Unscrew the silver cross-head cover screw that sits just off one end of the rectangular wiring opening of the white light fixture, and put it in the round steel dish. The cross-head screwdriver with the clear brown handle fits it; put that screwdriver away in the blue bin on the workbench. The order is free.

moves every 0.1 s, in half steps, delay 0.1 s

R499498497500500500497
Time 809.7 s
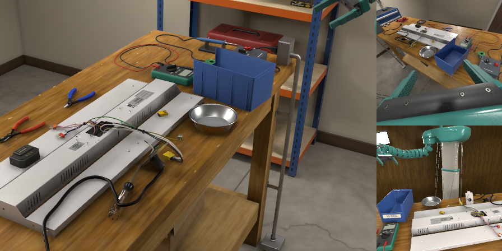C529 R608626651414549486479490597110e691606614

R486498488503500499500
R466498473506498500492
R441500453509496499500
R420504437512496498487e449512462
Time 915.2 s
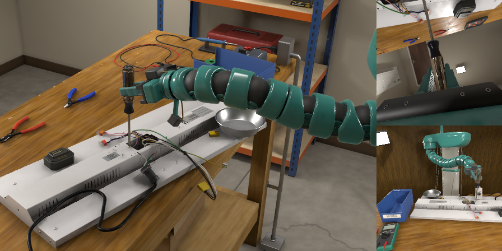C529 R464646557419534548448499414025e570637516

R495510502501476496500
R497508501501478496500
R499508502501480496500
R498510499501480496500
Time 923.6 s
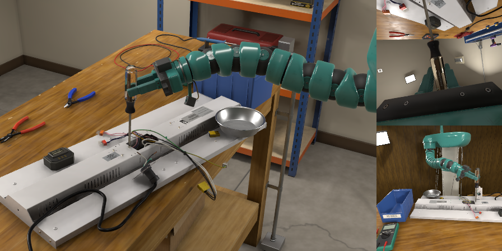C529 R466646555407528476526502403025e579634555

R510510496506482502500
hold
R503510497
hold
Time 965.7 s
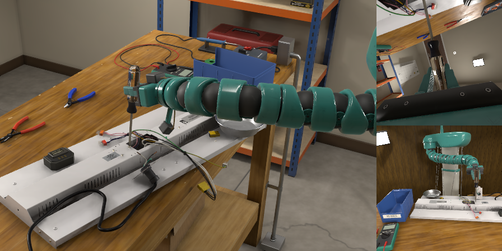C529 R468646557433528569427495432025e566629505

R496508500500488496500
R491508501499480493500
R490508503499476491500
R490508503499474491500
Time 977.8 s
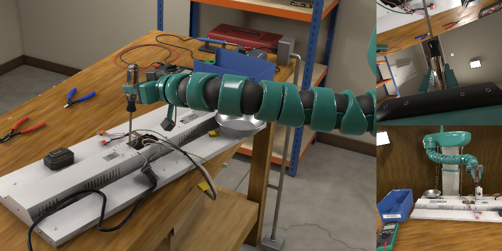C529 R468644557432529568428496430025e567630507

R504496500
hold
R503498497499500502500
hold
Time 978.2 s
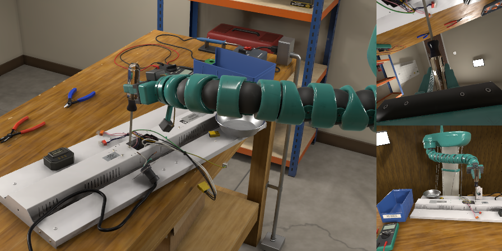C529 R468644557434528569427496432025e566627505

R503502497
R503506497502500501500
R503512499
R500512500501496498500
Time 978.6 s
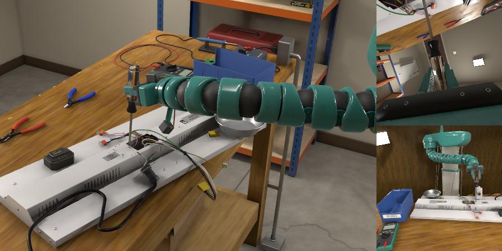C529 R468646557433528569427495432025e566628505

R498508499500492496500
R494508500499484493500
R491508501499478491500
R490508503499474491500
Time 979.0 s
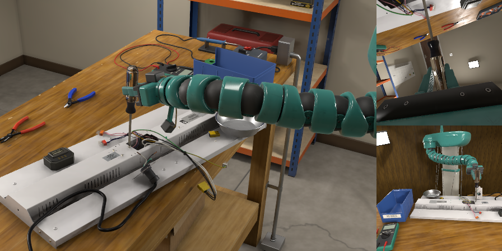C529 R467646557429530563433497426025e567631507

R492508503501474492500
R492508503500474494500
R492508503500474494500
R495508502500474494500
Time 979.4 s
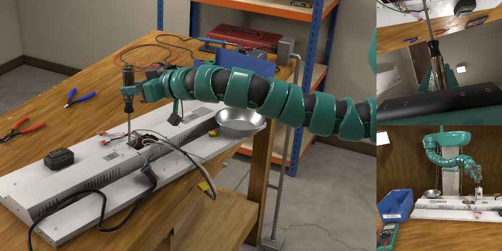C529 R465646557420534549448499415025e570636515

R495508502500474494500
R497508503501476496500e510510541
R499508502501478498500
R501508498501480498500
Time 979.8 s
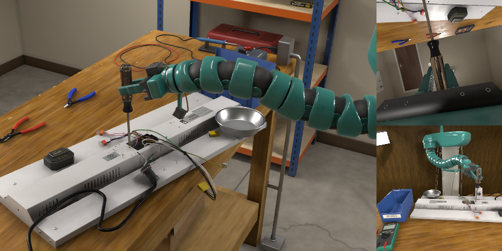C529 R463646557413536534464500407025e572637525

R500508500501482496500
R500508500501482496500
R502508501501482496500
R503508499501482498500
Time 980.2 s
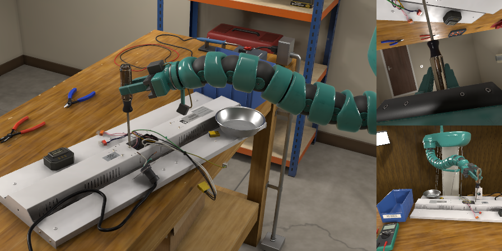C529 R463646557409536522476499403025e574637532

R503508499501482498500
R501508496503482499500
R503508497503482499500
R503508497503482499500
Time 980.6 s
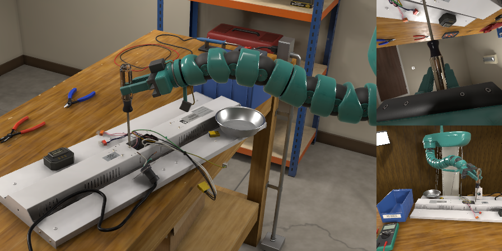C529 R463646557407535511488499401025e576636539

R503508497501482498500
R505508498501480498500
R506508496503480499500
R508508497503482499500
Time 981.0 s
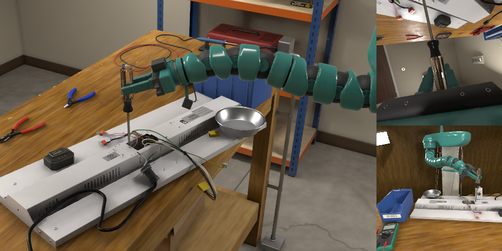C529 R464646557406533499501499400025e578632547

R509510495503482499500
R509510495503480499500
R511510494504478501500
R511510494504476501500
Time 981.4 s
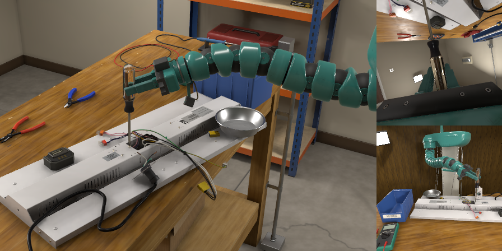C529 R465646556406531486515500401025e579632552

R514510493506474502500
R514510493506474502500
R511510494506478502500
R508508497504486500500
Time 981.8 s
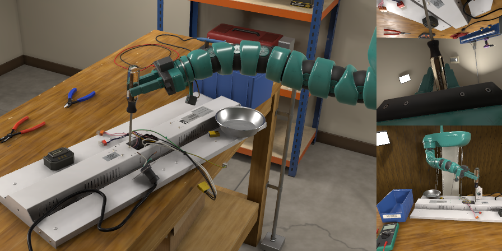C529 R467646555408526470532503405025e580633557

hold
hold
hold
R506506500
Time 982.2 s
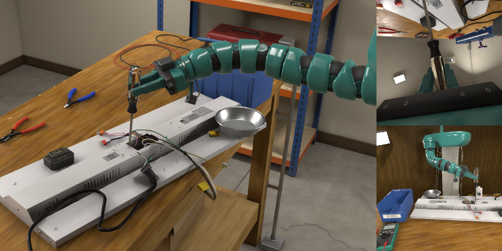C529 R468646555409526467535505407025e579630559

R508502501
R508496501
R502488501501502496500
R490488498498516495500
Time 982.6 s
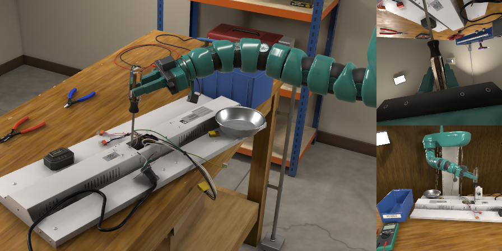C529 R469646556410528467535505407025e580631559

R481494499497532490500
R479496498497542490500
R484494502497546492500
R487496506496548494500
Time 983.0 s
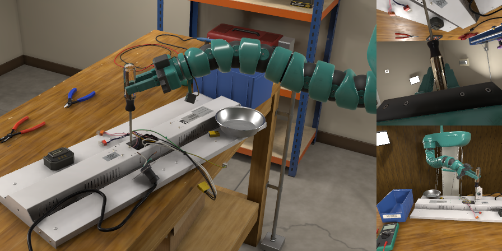C529 R465644556407534488513501401025e578632552

R491502505498554495500
R497496503501558498500
R504498501502562501500e474506394
R510496502502562505500
